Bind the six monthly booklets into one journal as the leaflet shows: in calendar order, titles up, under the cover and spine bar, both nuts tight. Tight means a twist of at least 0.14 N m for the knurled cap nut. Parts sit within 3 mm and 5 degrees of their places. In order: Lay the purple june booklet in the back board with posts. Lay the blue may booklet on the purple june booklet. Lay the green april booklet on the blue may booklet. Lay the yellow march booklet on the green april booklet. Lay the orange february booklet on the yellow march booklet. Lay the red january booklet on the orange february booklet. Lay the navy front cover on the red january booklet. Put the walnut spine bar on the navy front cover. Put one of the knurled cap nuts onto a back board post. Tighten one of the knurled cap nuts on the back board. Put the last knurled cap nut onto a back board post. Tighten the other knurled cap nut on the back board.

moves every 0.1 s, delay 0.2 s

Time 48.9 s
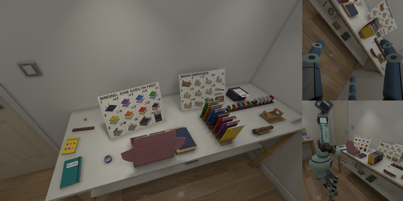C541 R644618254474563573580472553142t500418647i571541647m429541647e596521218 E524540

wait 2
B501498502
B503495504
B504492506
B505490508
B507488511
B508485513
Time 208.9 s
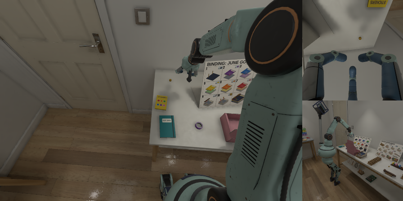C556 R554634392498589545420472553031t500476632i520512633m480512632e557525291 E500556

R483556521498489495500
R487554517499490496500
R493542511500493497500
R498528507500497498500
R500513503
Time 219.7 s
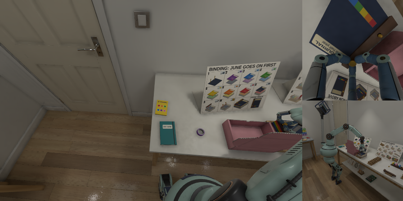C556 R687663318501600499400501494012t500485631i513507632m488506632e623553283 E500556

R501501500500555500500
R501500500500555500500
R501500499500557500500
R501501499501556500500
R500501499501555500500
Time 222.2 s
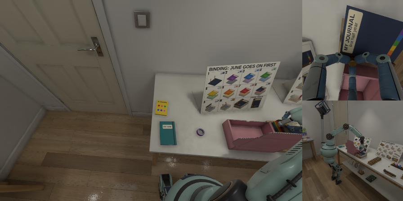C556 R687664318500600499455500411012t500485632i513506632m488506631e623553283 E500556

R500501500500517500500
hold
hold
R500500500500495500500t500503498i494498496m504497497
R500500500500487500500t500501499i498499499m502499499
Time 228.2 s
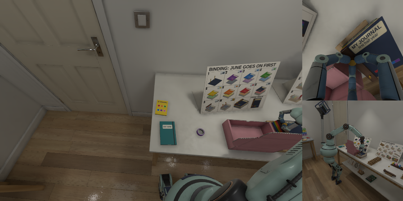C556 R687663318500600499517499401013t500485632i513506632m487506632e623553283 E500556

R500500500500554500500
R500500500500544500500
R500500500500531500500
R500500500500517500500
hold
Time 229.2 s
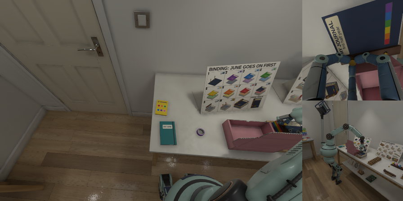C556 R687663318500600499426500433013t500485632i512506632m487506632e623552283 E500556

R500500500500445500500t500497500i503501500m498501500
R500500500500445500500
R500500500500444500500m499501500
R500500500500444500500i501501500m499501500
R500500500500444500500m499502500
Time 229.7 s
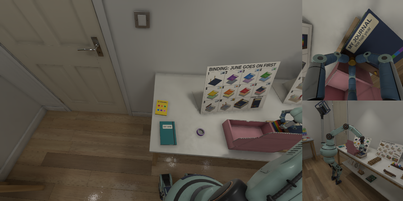C556 R687663318500600499500499400019t500482633i515508632m484508633e623552283 E500556

R500500500500445500500
R500500500500445500500m500501500
R500500500500445500500i501501501
R500500500500444500500
R500500500500443501500
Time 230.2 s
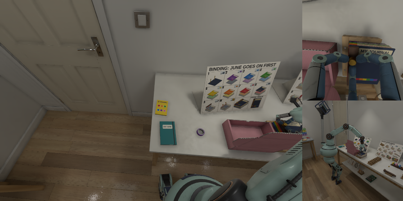C556 R687663318501600499592499461021t500481633i516509632m483509633e623552283 E500556

R500499500500445501500
R500500500500444500500
R500500500500443500500
R500500500500444500500
R500500500500443500500
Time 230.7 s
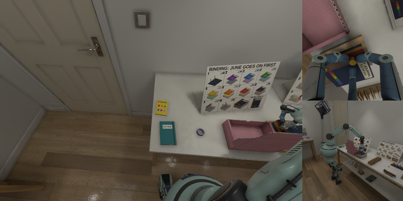C556 R687663318500600499579500562022t500481633i517509633m483510633e623552283 E500556

R500500500500444500500
R500500500500444500500
R500500500500443500500
R500500500499444500500
R500500500499444500500
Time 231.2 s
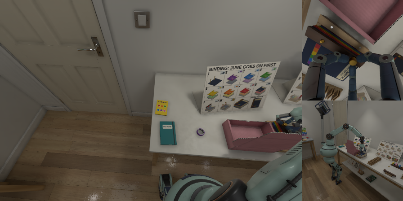C556 R687663318500600500484501599022t500481633i517509633m483510633e623552283 E500556

R500500500500445500500
R500499500500444500500
R500499500500443500500
R500500501500446500500t500505500i495497500m505497500
R500500500500455500500
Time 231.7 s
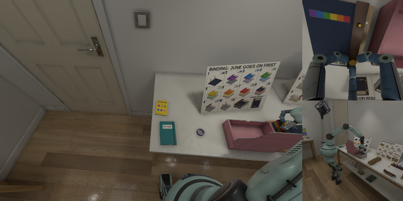C556 R687663318500600499406501533022t500481633i517509633m483510633e623552283 E500556

R500500500500469500500t500505500
R500500500500490500500t500499500i499500499m501500499
R500500500500512500500t500502498i496498497m504498497
R500500500500533500500t500504497i494496495m507496495
R500500500500548500500t500506496i492495494m509495494
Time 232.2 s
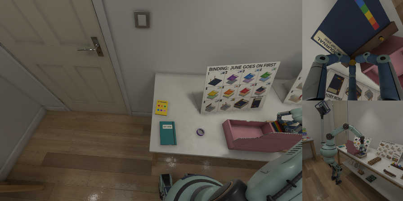C556 R687663318500600499402500480016t500484633i513508633m486508633e623552283 E500556

R500500500500555500500
R500500500500556500500
R500500500500556500500
R500500500500555500500
R500500500500557500500
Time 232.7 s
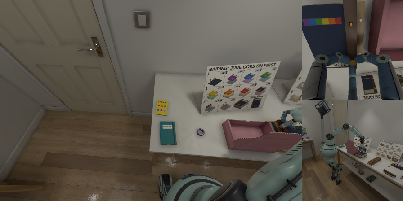C556 R687663318500600499425501566013t500486632i513506632m487507632e623552283 E500556

R500500500500556500500
R500500500500555500500
R500500500500555500500
R500500500500557500500
R500500500500556500500
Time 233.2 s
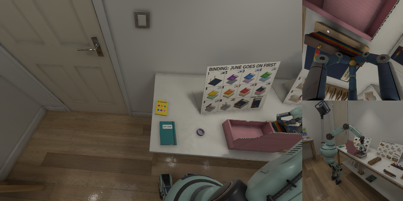C556 R687663318500600499522501598013t500486632i513506632m488507632e623552283 E500556

R500500500500555500500
R500500500500556500500
R500500500500556500500
R500500500500554500500
R500500500500555500500i492498496m507495495
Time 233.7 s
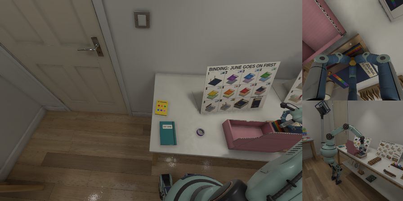C556 R687663318500600499596500527013t500486632i513506632m488507632e623552283 E500556

R500500500500556500500
R500500500500556499500
R500500500500556499500
R500500500500555500500
R500500499500555500500
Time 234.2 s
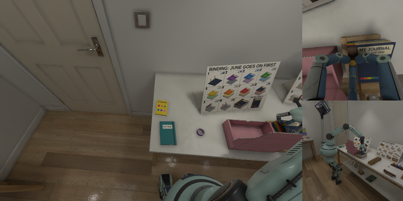C556 R687663318501600499571499430013t500486632i513507632m487507632e623552283 E500556

R500500499500557500500
R500500500500556500500
R500500500500556500500
R500500500500554500500
R500500500500544500500
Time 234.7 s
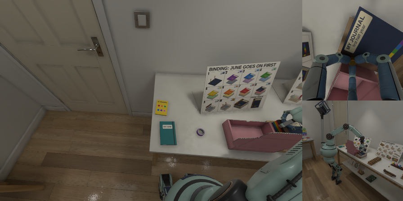C556 R687663318500600499474499403013t500486632i513507632m487507632e623553283 E500556

R500500500500532500500
R500500500500517500500
hold
hold
R500500500500495500500t500503498i494498497m506497496
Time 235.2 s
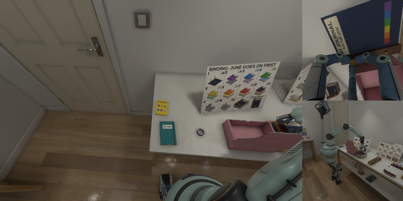C556 R687663318500600499424499435013t500486632i513507632m487507632e623553283 E500556

R500500500500488500500t500501499i498499499m502499499
R500500500500470500500t500499500i501500500m499501500
R500500500500453500500t500497500i503501500m497502500
R500500500500445500500t500497500i503501500
R500500500500443500500
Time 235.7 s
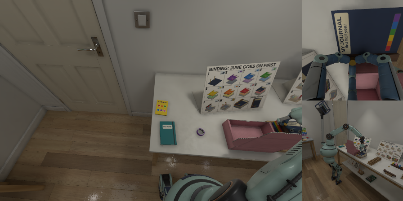C556 R687663318500600499449499414015t500484632i513508632m486507633e623553283 E500556

R500500500500445500500
R500500500500445500500i501501500m499501500
R500500500500443500500
R500500500500443500500t500499501
R500500500500444501500
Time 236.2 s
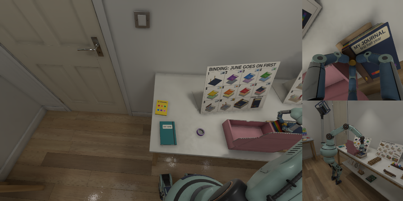C556 R687663318500600499551499414021t500482632i516509632m484509632e623553283 E500556

R500500500500445501500
R500500500500444500500
R500500500500445500500
R500500500500445500500
R500500500500444501500
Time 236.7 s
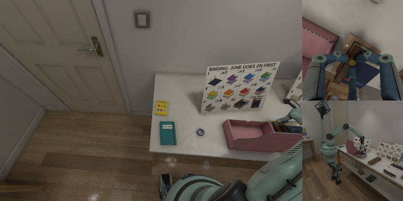C556 R687663318501600499600499503022t500481633i516509632m483509632e623552283 E500556

R500500500500443501500
R500500500500443500500
R500500500500445500500
R500500500500444500500
R500500500500445500500
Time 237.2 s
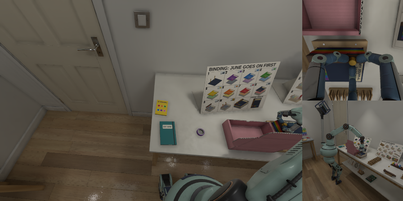C556 R687663318500600499545501589022t500481633i516509632m483509632e623552283 E500556

R500500500500445500500
R500500500500445500500
R500500500500444500500
R500500500500444500500
R500500500500443500500
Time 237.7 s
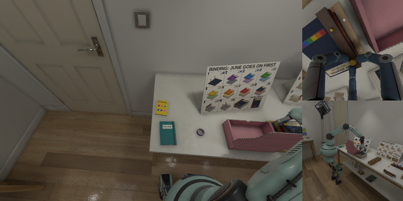C556 R687663318500600499445501583022t500481633i516509632m483509632e623552283 E500556

R500500500500444500500
R500500500500445500500t500505500i496498500m504498500
R500500500500454499500
R500500500500468499500t500505500i496498500m504498500
R500500500500490500500t500502500m504498500
